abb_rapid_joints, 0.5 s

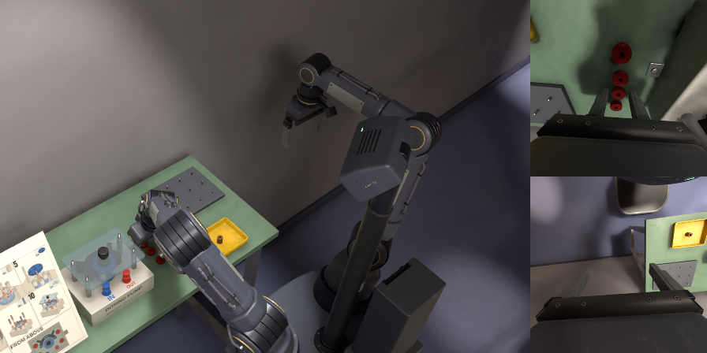R joints -27 6 -15 84 -18 95 11, 396 -243 256, 0 0 -100, 0 100 0, 110. L joints 10 25 17 109 -47 40 38, 496 216 22, 31 1 -95, -4 100 0, 38. Torso joints 433. Base. Camera -464 889 1479, 46 -54 -71, -67 -73 12
T_ROB_R: MoveAbsJ [-26.9,5.6,-15.0,84.0,-18.3,94.7,11.2], vmax, fine, tool0;
T_ROB_R: g_MoveTo 110.0;
T_ROB_L: MoveAbsJ [10.1,24.6,17.2,108.5,-47.0,40.0,38.4], vmax, fine, tool0;
T_ROB_L: g_MoveTo 37.7;
Set_torso [432.8];
Set_base [0.0,0.0,0.0];

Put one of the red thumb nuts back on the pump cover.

T_ROB_L: MoveAbsJ [10.0,25.3,16.6,108.8,-47.8,39.1,39.0], vmax, fine, tool0;
T_ROB_L: g_MoveTo 0.0;
Set_base [0.0,-0.1,0.0];
